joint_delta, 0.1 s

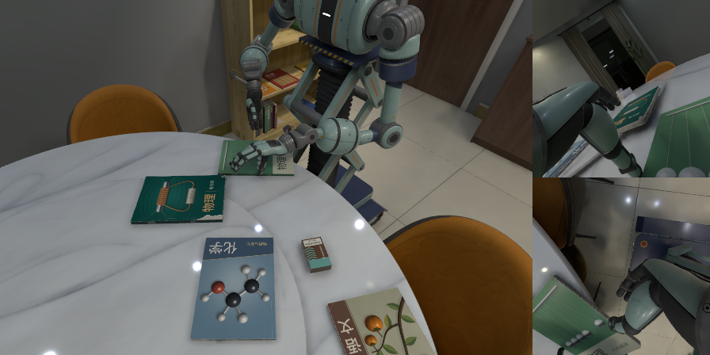R joints -6 41 -30 136 -140 69 -13, 354 -91 25, 45 84 -30, -15 -27 -95, 36, tips 15 21 124, 21 73 126, 4 72 125, -12 73 122. L joints -5 11 -17 116 -9 -31 18, 538 120 41, 63 -14 -77, -75 15 -64, 96, tips 13 12 123, 21 -106 124, 4 -106 125, -13 -107 122. Torso joints 378. Camera 944 739 716, -44 -57 -70, -79 61 0

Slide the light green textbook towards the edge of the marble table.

R500500500500500499500501t500500500m500501500r500500500 L497499473511449488545500t504501500
